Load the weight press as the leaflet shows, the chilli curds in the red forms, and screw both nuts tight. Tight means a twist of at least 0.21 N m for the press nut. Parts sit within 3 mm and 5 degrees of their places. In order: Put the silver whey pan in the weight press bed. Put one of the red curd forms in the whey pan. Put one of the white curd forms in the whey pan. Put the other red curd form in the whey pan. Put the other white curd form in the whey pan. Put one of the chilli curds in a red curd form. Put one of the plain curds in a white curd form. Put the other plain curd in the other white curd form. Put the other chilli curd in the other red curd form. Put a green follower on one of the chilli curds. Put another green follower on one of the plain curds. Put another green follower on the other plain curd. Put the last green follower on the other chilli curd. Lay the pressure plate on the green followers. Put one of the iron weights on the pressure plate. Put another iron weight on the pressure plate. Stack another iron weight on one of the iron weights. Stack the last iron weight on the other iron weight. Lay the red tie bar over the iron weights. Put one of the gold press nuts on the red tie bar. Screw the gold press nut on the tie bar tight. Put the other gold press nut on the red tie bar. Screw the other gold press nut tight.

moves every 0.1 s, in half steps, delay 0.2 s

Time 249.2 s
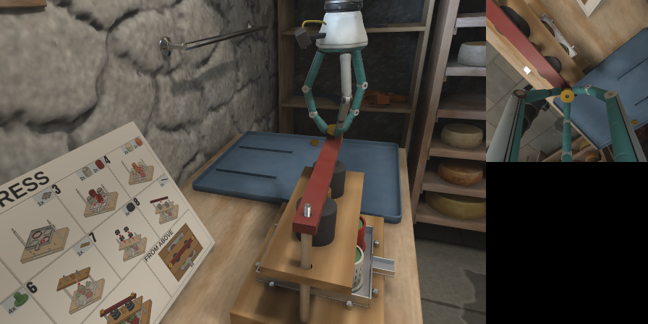C526 R538555397501600500504499600023t500483698i516509699m485509698e586458470

R500498498500406500500t500499500i502500500m499501500
R500498498500374500500t500498500i502500499m499501499
R502500498500358500500t500497500i502501500e497532516
R502498498500352500500t500495500i504503500m496502500
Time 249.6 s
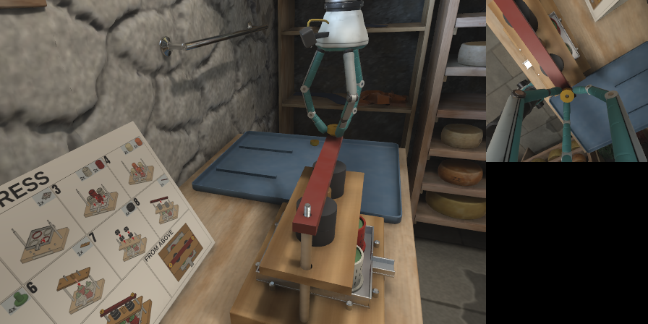C526 R537555397500600500474500596028t500480698i518510699m482510699e586460471

R502498496500350500500t500495501
R502498496500350500500t500497501i503502500m497502501e497530512
R502500498500350500500m498501501
R502498498500350500500
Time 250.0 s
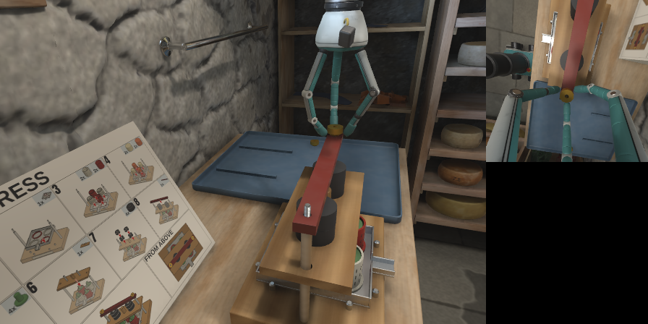C526 R537555397500600500412500548037t500475699i522513699m479512699e585465473

R502498498500350500500t500499500e497528510
R500498496500350500500
R500498498502350500500
R502498496502350500500e496528506
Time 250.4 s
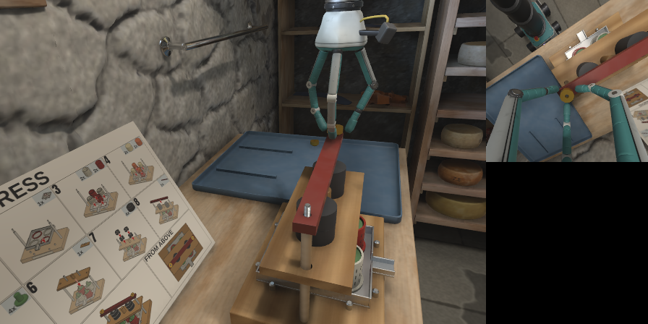C526 R537555397500600500405500468039t500474699i522513699m477513700e585470475

R502498498500350500500
R502498498500350500500e500524508
R500498496500350500500
R500498496500350500500e498520504
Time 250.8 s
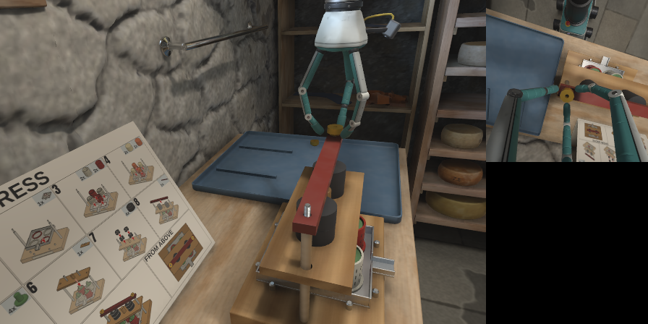C526 R537555397500600500459500409040t500473699i522513699m477513700e584474476

R502500496500350500500
R502500496500350500500
R502498498500350500500e500516504
R500498498500350502500
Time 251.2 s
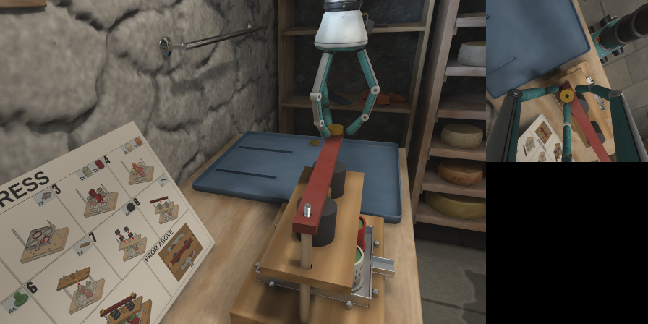C526 R537555397501600500539500408040t500473699i522513699m477513700e583478476

R500498498500350502500
R502498498500350502500
R502498498502350500500e498518502
R502498496502350500500
